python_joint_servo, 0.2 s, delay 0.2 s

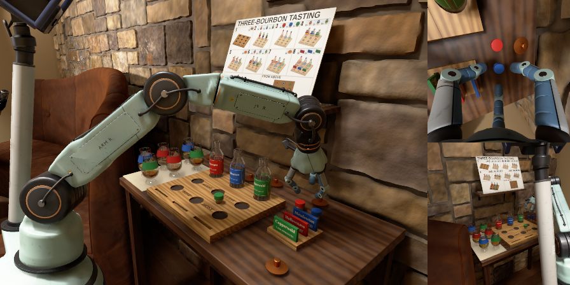R joints 37 35 61 26 65 -5, 565 -329 103, 32 11 -94, 73 -66 18, 48, tips 0 -32 146, 27 16 146, -28 16 146. Torso joints 157. Base. Camera -148 -772 486, 60 75 -29, 78 -63 -1
arm.servo_j([0.645, 0.612, 1.069, 0.448, 1.131, -0.080])
arm.gripper.move(0.048)
arm.move_thumb(0.000, -0.032, 0.146)
arm.move_index(0.027, 0.016, 0.146)
arm.move_middle(-0.028, 0.016, 0.146)
torso.move(0.157)
base.move(0.000, 0.000, 0.000)

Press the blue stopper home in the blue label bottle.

arm.servo_j([0.652, 0.730, 0.982, 0.487, 1.098, -0.113])
arm.move_index(0.028, 0.016, 0.146)
arm.move_middle(-0.028, 0.016, 0.147)
